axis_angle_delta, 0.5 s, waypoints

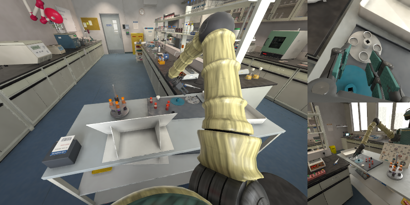R 637 -810 112, -26 -64 -72, -93 37 1, 44. Base. Head -37 36. Camera 120 -54 607, 65 -49 -59, -60 -80 0

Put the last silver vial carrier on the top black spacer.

position: -6.3 -8.6 -2.9; rotation: -0.02 -0.05 -1.00 4.3
base: 0.0 0.0 0.0
